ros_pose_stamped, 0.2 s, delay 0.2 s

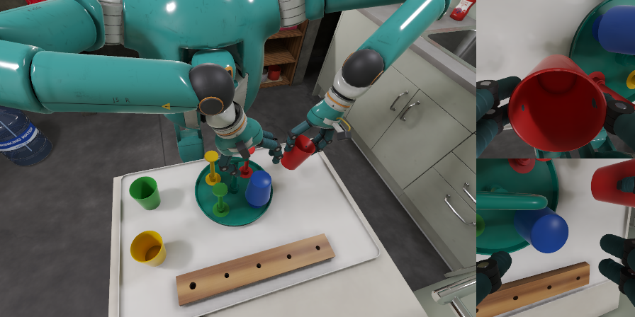R 406 29 205, -1 39 -92, 0 92 39, 74, tips 0 -47 145, 12 45 147, -12 45 146. L 354 185 154, 0 -30 -95, -1 -95 30, 58, tips 0 40 145, 12 -36 147, -12 -35 147. Base. Camera 683 -112 628, -57 20 -80, 28 96 4
right_pose: {position: {x: 0.4062, y: 0.0286, z: 0.2048}, orientation: {x: -0.002, y: -0.980, z: -0.200, w: 0.003}}
right_gripper: {position: 0.0745}
right_thumb: {thumb_x: 0.0000, thumb_y: -0.0465, thumb_z: 0.1453}
right_index: {index_x: 0.0115, index_y: 0.0450, index_z: 0.1466}
right_middle: {middle_x: -0.0115, middle_y: 0.0450, middle_z: 0.1464}
left_pose: {position: {x: 0.3539, y: 0.1846, z: 0.1540}, orientation: {x: 0.988, y: -0.003, z: 0.001, w: 0.153}}
left_gripper: {position: 0.0580}
left_thumb: {thumb_x: 0.0000, thumb_y: 0.0399, thumb_z: 0.1454}
left_index: {index_x: 0.0115, index_y: -0.0356, index_z: 0.1467}
left_middle: {middle_x: -0.0115, middle_y: -0.0347, middle_z: 0.1467}
base: {forward: 0.0000, left: 0.0000, turn_left: 0.000}

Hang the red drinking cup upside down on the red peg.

right_pose: {position: {x: 0.4044, y: 0.0129, z: 0.2301}, orientation: {x: -0.002, y: -0.941, z: -0.338, w: 0.005}}
right_gripper: {position: 0.0749}
right_thumb: {thumb_x: 0.0000, thumb_y: -0.0461, thumb_z: 0.1452}
right_index: {index_x: 0.0115, index_y: 0.0448, index_z: 0.1466}
right_middle: {middle_x: -0.0115, middle_y: 0.0448, middle_z: 0.1464}
left_pose: {position: {x: 0.3652, y: 0.1645, z: 0.1889}, orientation: {x: 0.956, y: -0.003, z: -0.001, w: 0.294}}
left_gripper: {position: 0.0434}
left_thumb: {thumb_x: 0.0000, thumb_y: 0.0293, thumb_z: 0.1443}
left_index: {index_x: 0.0115, index_y: -0.0268, index_z: 0.1456}
left_middle: {middle_x: -0.0115, middle_y: -0.0265, middle_z: 0.1456}
base: {forward: -0.0002, left: 0.0000, turn_left: 0.000}
